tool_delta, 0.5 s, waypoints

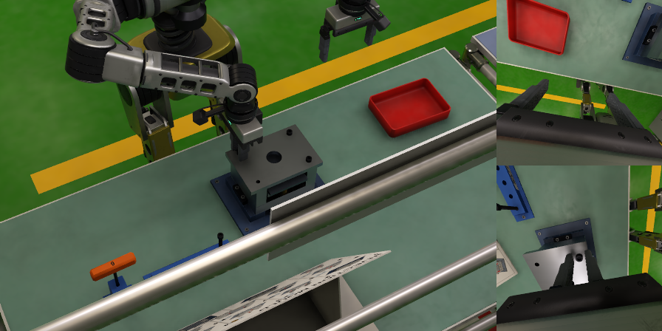R 6 1307 1031, 0 100 0, -48 0 88, 22. L 248 1241 1281, 0 100 0, -89 0 -46, 110. Base. Camera 2374, 2 80 60, 100 -2 0

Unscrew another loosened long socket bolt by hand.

R500499500500500513500 L500500500
